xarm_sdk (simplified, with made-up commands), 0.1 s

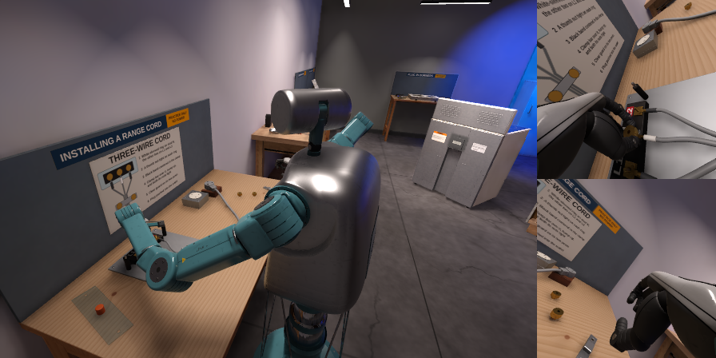R 376 -499 132, 65 2 -76, 76 -16 64, 18, tips 17 23 106, 17 70 108, 6 44 75. L 616 188 48, 0 0 -100, -76 65 0, 11, tips 17 -33 123, 25 -62 125, 1 -55 122. Base. Camera -133 673 723, 39 -80 -45, -89 -45 4
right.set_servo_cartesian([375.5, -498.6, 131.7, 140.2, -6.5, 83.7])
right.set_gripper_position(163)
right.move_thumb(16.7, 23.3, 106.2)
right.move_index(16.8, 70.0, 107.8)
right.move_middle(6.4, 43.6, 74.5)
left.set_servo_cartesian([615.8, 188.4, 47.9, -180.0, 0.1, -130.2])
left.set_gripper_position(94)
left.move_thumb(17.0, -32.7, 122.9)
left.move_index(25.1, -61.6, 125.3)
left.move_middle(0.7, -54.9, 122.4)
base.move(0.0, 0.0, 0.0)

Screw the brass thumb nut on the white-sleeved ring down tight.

right.set_servo_cartesian([376.2, -498.5, 131.9, 140.2, -6.5, 83.7])
right.set_gripper_position(164)
right.move_thumb(16.7, 23.5, 106.1)
right.move_index(16.7, 69.9, 107.8)
right.move_middle(6.4, 43.7, 74.6)
left.set_servo_cartesian([616.8, 188.4, 48.4, -180.0, 0.0, -138.6])
left.set_gripper_position(1)
left.move_thumb(20.1, -66.2, 106.3)
left.move_index(20.4, -41.3, 116.8)
left.move_middle(5.0, -45.7, 117.7)
